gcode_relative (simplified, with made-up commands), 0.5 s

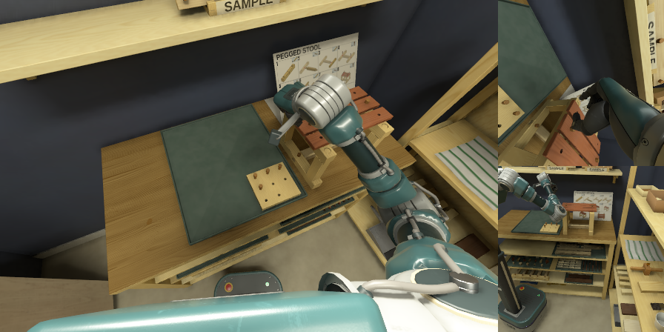R 528 -156 1164, 29 -34 -90, 85 52 8, 19, tips 18 28 117, 15 81 129, 6 44 74, -10 40 66, -22 39 60. Base. Head -4 59. Camera 121 -9 1585, 51 -3 -86, -7 -100 0

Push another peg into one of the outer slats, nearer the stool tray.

G91 G1 X0.0 Y0.0 Z0.0 A0.0 B0.0 C0.0 S71.1
M100 (thumb) -0.9 -13.4 -2.4
M100 (index) -0.2 7.8 -2.3
